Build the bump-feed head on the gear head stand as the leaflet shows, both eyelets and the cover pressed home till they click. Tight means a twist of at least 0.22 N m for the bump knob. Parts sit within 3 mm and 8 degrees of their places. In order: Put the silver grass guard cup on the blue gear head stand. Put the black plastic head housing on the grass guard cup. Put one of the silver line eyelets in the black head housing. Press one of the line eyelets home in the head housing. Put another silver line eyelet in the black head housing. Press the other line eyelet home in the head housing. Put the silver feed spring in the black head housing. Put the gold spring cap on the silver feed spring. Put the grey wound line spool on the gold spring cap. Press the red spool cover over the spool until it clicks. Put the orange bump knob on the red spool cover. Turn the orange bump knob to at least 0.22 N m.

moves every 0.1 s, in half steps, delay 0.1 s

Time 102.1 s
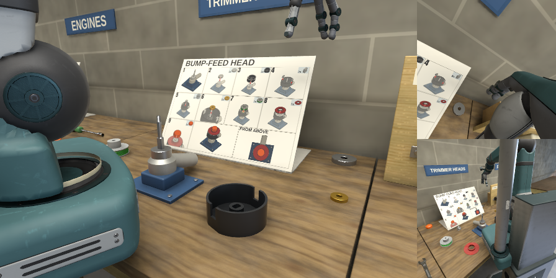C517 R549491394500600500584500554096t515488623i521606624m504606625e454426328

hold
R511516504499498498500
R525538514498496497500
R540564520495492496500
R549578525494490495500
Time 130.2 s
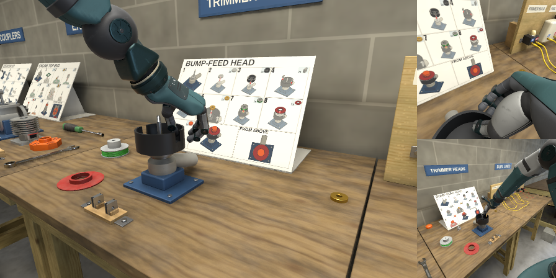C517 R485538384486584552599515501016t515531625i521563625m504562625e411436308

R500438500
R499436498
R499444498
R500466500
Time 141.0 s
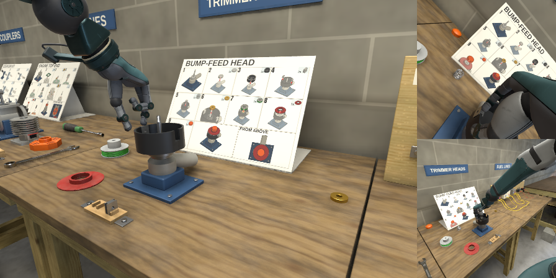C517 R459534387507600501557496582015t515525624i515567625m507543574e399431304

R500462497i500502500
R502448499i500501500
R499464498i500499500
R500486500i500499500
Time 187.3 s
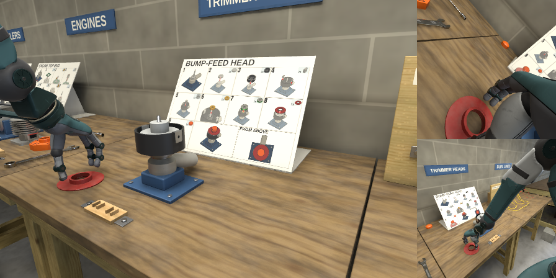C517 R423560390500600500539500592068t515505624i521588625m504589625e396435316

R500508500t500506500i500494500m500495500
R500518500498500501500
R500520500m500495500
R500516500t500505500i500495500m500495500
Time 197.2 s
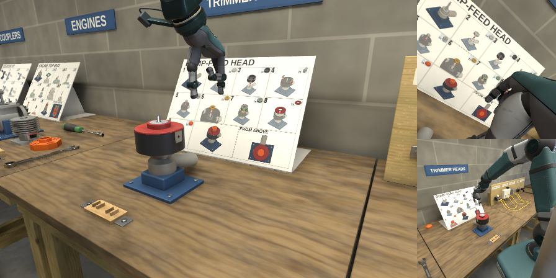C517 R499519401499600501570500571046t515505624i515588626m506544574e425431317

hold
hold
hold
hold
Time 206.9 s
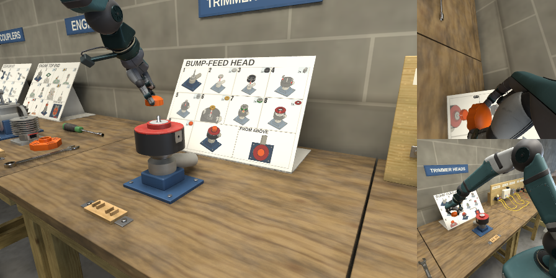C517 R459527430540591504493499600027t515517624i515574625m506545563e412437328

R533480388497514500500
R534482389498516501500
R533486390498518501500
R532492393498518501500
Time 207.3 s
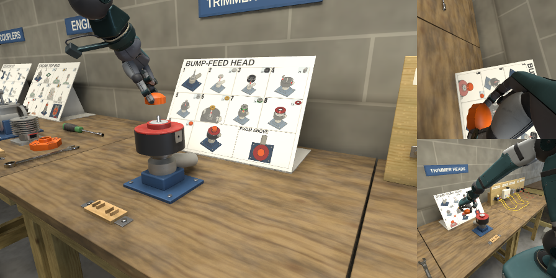C517 R465523407540591499504499600027t515517624i515574625m506545563e408430312

R530498397497518500500
R526510418497514500500
R521518442497510500500
R514514469498506501500
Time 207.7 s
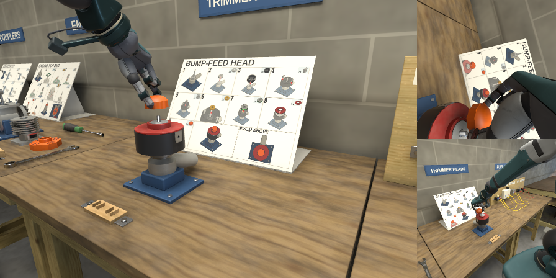C517 R470523387540592494515499599027t515517624i515574625m506545563e403427301

R509506488
hold
hold
hold
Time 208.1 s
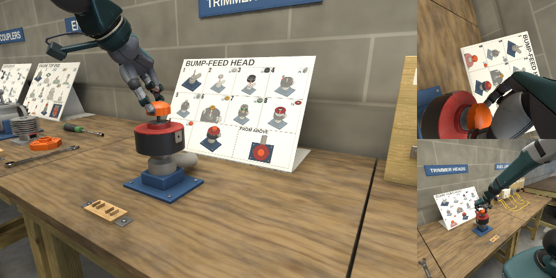C517 R471525383539592493518500598027t515517624i515574625m506545563e403427300

R502500499500500500500
hold
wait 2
R497502500499498498500
R496504501499496496500
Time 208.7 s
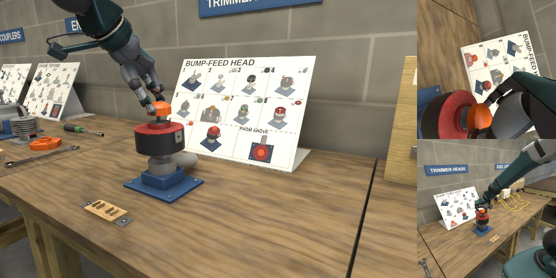C517 R472525383539592493518500598027t515517624i515574625m506545563e403427300

R496508501
R497510500
R500514500
R500514500500502503500
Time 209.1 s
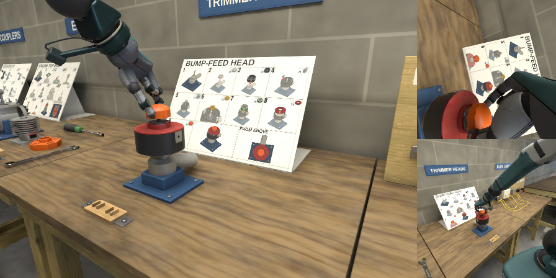C517 R471526383541591493516500599027t515517624i515574625m506545563e403427301

R503508500503512510500
R504500499504522519500
R506500501505528524500
R507500500508530524500
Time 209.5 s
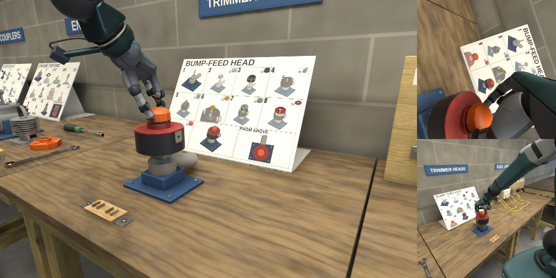C517 R471528383532594491526500596027t514517624i515574625m506545563e405427302

R506500498510532523500
R506500498508532521500
R505502496510532520500
R505502496512532519500
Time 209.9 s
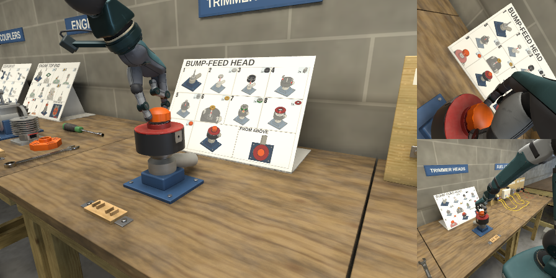C517 R471528383514599492547500588027t514518624i515575625m506545563e406427303

R505502496513532518500
R505500496512530516500
R502498496508520511500
R500496497
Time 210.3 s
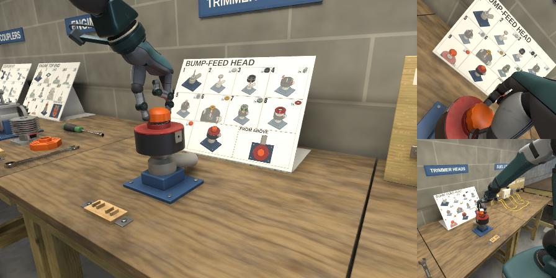C517 R472528383501600499565500576027t514518624i515575625m506545563e407428303

R500494497
hold
hold
Rt501510499i501490499
Rt499500500i499500500
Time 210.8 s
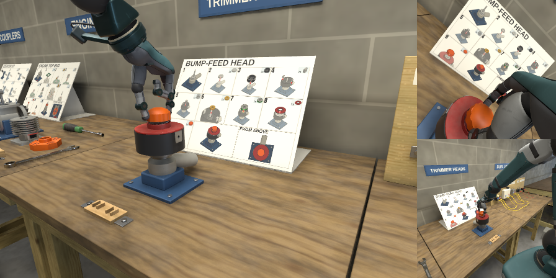C517 R472527383500600500566500575027t515518624i516575625m506545563e407428303

Rt500498500i500502500
Rt500496500i500504500
R500498500t500489500i500509500m500499503
Rt500483500i500518500m500499507
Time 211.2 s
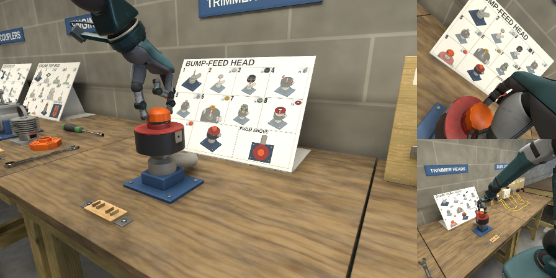C517 R472527383500600500566500575032t515515624i515579625m506545563e406427303

Rt500486500i500514500m500498507
Rt500492500i500507500m500499507
Rm500500505
Rt501500500m500501504
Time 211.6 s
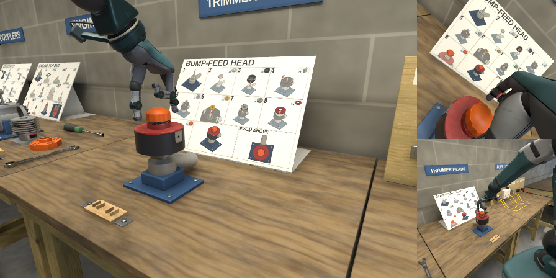C517 R472527383500600500566500575054t515500625i515594626m506543571e406427303

R490500487
R473500468
R473500455500502500500
R495500456500506500500
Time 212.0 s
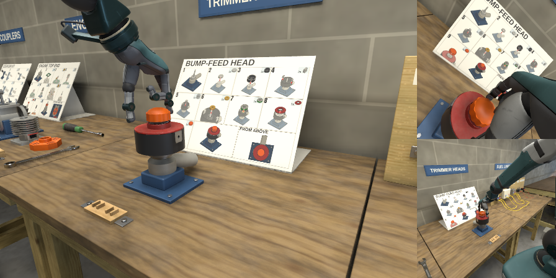C517 R469527379500600500566500575055t515500625i515597625m506544574e404427300

R509500458498508501500i500492501
R503498458498508501500i499486502
R486500465i500485502
R473500478500500500500i502485502
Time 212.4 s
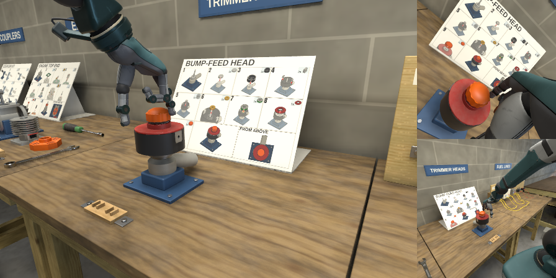C517 R469527371500600500570500571057t515500625i513600624m506544574e401426296

R462500493500494500500i504487502
R458502511500490500500i505491502
R457502530500486500500i505497501
R464502542498484501500i504504501
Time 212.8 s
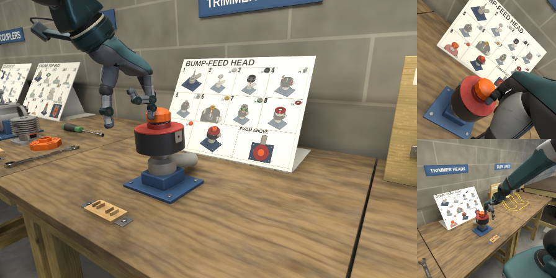C517 R463527370500600501568500574047t516500625i515581626m506544574e397426292

R480500543498488501500i502509500
R496502541500492500500i501511500
R511500534i500512499
R524500522500502500500i499510499
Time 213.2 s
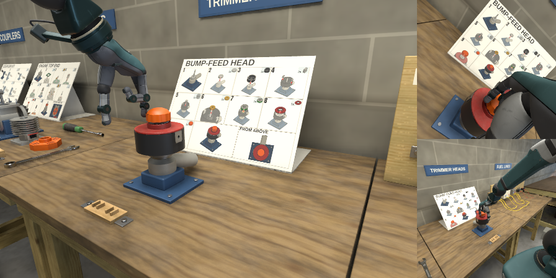C517 R459527376500600500562500578050t516500625i518586627m506544574e398426294

R533500508500506500500i499509499
R540500490500510500500i499507499
R541500474502512499500i498503499
R534500462502512499500i496497500
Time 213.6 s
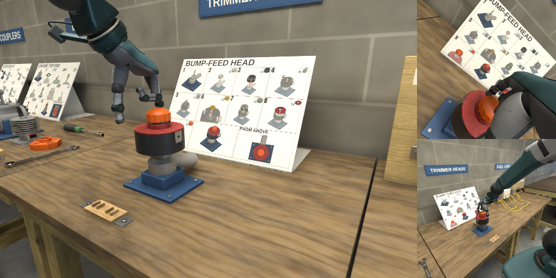C517 R466527379500600499565501576058t515500625i520602625m506544574e402426298

R519498456500512500500i495492501
R503498455i496487502
R488500464500504500500i497484503
R473500478500498500500i499482503
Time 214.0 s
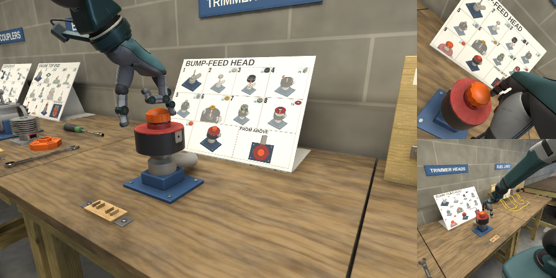C517 R469527371500600500570500572058t515500625i513604623m506544574e401426296

R462500496500494500500i502484503
R455502514500488500500i503488502
R455504534498486501500i504494501
R462506546498484501500i503502500
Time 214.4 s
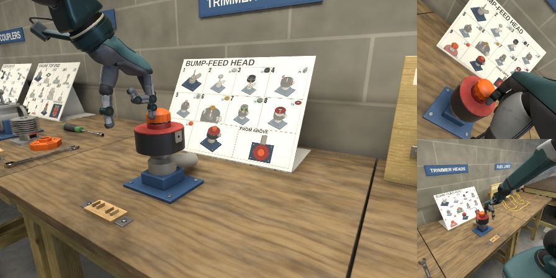C517 R462527370500600501567499574048t515500625i513582626m506544574e397426292

R481502544498488501500i502507500
R497500540500492500500i501511500
R512500533500498500500i501512499
R526500521500502500500i500513499
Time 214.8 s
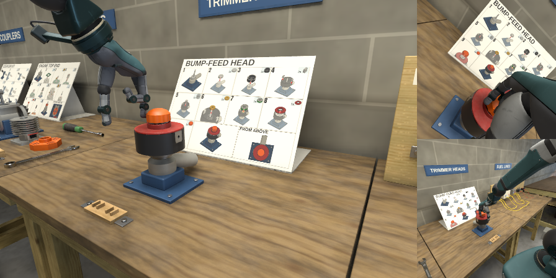C517 R459528378500600500562500579049t516500624i516584626m506544574e399426295

R535500504500508500500i499512498
R542500486502510499500i498510498
R540500470502512499500
R533498460500512500500i497497500
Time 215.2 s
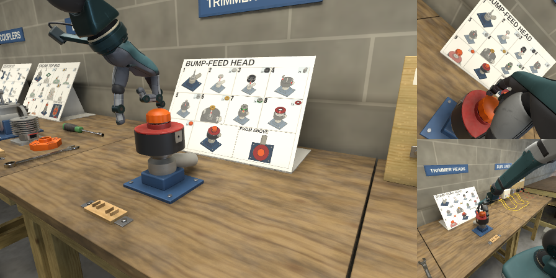C517 R465528379500600500564500577057t515500624i519601624m506544574e402426298

R519498456500512500500i497491502
R502500456500508500500i496487503
R485502466i497484504
R470502480500498500500i499483504
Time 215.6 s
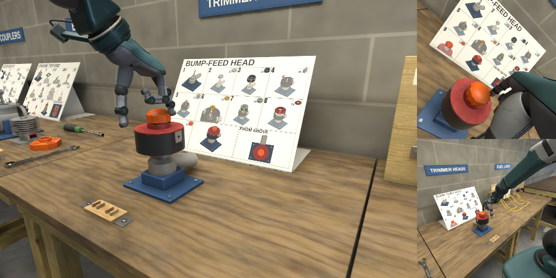C517 R469527372500600500570500572059t515500625i514605622m506544574e400426296

R462502496498492501500i502484503
R455504517498488501500i504486502
R455506537498484501500
R463508548497484502500i504501501
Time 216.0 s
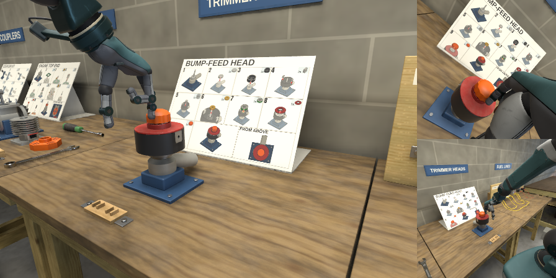C517 R462527370501600501567498574048t515500625i513582626m506544574e396426292

R483508543497488502500i503507500
R502504539i502510500
R506500531i500512499
R505500516i499513499
